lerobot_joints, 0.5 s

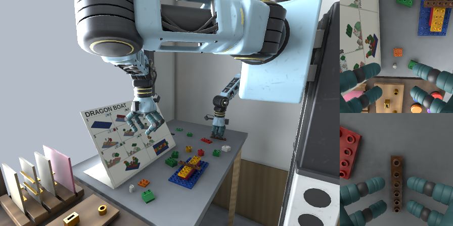R joints 72 75 -124 118 -126 49 -35, 290 -321 8, 0 0 -100, 6 -100 0, 26, tips 19 -21 109, 19 21 109, -19 21 109, -19 -21 109. L joints 95 59 -109 121 -96 76 -116, 399 208 192, 0 0 -100, -100 -2 0, 38, tips 19 27 112, 19 -27 112, -19 -27 112, -19 27 112. Torso joints 757. Base. Camera 11 646 421, 52 -81 -26, -84 -54 0
{"right_j1.pos": 71.8, "right_j2.pos": 75.1, "right_j3.pos": -124.4, "right_j4.pos": 118.0, "right_j5.pos": -125.7, "right_j6.pos": 49.0, "right_j7.pos": -35.1, "right_grip.pos": 23, "right_thumb_x.pos": 18.6, "right_thumb_y.pos": -21.0, "right_thumb_z.pos": 109.5, "right_index_x.pos": 18.6, "right_index_y.pos": 20.8, "right_index_z.pos": 109.3, "right_middle_x.pos": -18.6, "right_middle_y.pos": 21.1, "right_middle_z.pos": 109.4, "right_ring_x.pos": -18.6, "right_ring_y.pos": -20.8, "right_ring_z.pos": 109.5, "left_j1.pos": 94.6, "left_j2.pos": 58.5, "left_j3.pos": -108.8, "left_j4.pos": 120.7, "left_j5.pos": -95.7, "left_j6.pos": 76.0, "left_j7.pos": -116.2, "left_grip.pos": 34, "left_thumb_x.pos": 18.5, "left_thumb_y.pos": 27.5, "left_thumb_z.pos": 111.7, "left_index_x.pos": 18.6, "left_index_y.pos": -27.2, "left_index_z.pos": 112.0, "left_middle_x.pos": -18.6, "left_middle_y.pos": -27.0, "left_middle_z.pos": 111.7, "left_ring_x.pos": -18.6, "left_ring_y.pos": 27.3, "left_ring_z.pos": 111.9, "t1.pos": 756.8, "forward.pos": 0.0, "left.pos": 0.0, "turn_left.pos": 0.0}

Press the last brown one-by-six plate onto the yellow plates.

{"right_j1.pos": 70.0, "right_j2.pos": 73.0, "right_j3.pos": -124.6, "right_j4.pos": 115.6, "right_j5.pos": -126.3, "right_j6.pos": 47.1, "right_j7.pos": -34.0, "right_grip.pos": 22, "right_thumb_x.pos": 18.6, "right_thumb_y.pos": -18.5, "right_thumb_z.pos": 109.4, "right_index_x.pos": 18.6, "right_index_y.pos": 18.3, "right_index_z.pos": 109.3, "right_middle_x.pos": -18.6, "right_middle_y.pos": 18.6, "right_middle_z.pos": 109.4, "right_ring_x.pos": -18.6, "right_ring_y.pos": -18.3, "right_ring_z.pos": 109.4, "left_j1.pos": 94.6, "left_j2.pos": 58.6, "left_j3.pos": -108.8, "left_j4.pos": 120.7, "left_j5.pos": -95.7, "left_j6.pos": 76.0, "left_j7.pos": -116.1, "left_grip.pos": 34, "left_thumb_x.pos": 18.5, "left_thumb_y.pos": 27.8, "left_thumb_z.pos": 111.8, "left_index_x.pos": 18.6, "left_index_y.pos": -27.9, "left_index_z.pos": 112.0, "left_middle_x.pos": -18.6, "left_middle_y.pos": -27.2, "left_middle_z.pos": 111.8, "left_ring_x.pos": -18.6, "left_ring_y.pos": 27.6, "left_ring_z.pos": 112.0, "t1.pos": 756.8, "forward.pos": -0.1, "left.pos": 0.1, "turn_left.pos": 0.0}
